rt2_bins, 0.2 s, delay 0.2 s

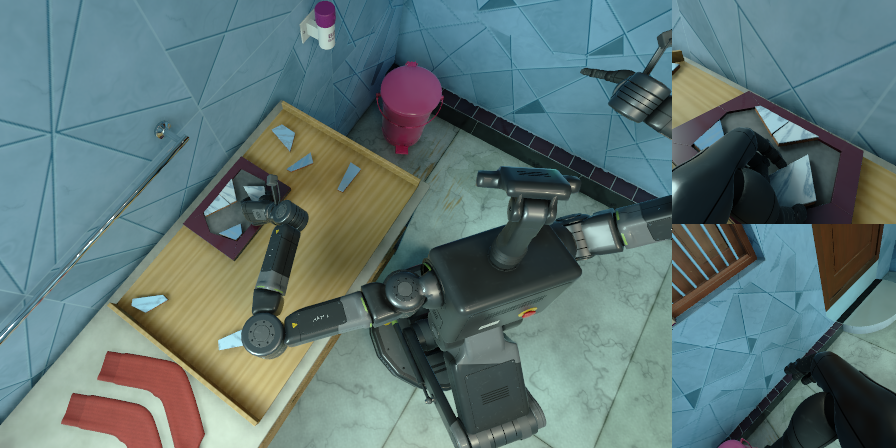R 384 -377 367, 80 -5 -59, -28 -92 -29, 96, tips 15 -12 123, 21 106 124, 4 106 125, -13 107 122, -28 104 102. L 505 507 43, 69 -10 -72, -6 -100 8, 30, tips 17 -15 125, 15 -75 125, 7 -45 63, -10 -43 56, -22 -42 51. Base. Camera -20 391 1103, 33 -8 -94, -30 -95 -3

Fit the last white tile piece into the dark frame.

0 128 128 128 128 128 128 0 128 128 128 128 128 128 128 128 128 128 128 128 128 128 128 128 128 129 127 127 128 165 128 130 128 128 126 128 128 128 128 128 128 128 128 128 128 128 128 128
